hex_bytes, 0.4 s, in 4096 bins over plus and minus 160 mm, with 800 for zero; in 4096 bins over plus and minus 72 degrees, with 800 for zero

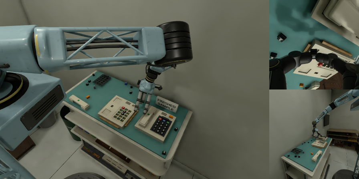R 63 805 772, -28 96 -8, -5 -10 -99, 6, tips 0 -16 158, 30 115 164, 0 13 160, -30 115 164. Base. Camera 896, 2 68 74, 100 -3 0

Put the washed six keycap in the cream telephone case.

6B094785C6BE877381F9C800800800800800800800800800800800800800800800
